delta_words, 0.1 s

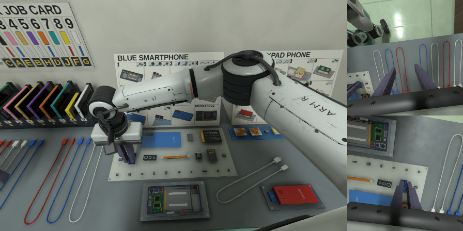R -155 496 264, 0 100 -1, -100 0 -5, 12. L -437 361 141, 0 100 0, -100 0 -6, 60. Base. Camera 526, 0 73 69, 100 0 0

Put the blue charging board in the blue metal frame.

R down 3 away 1 tipaway 0 L right 0
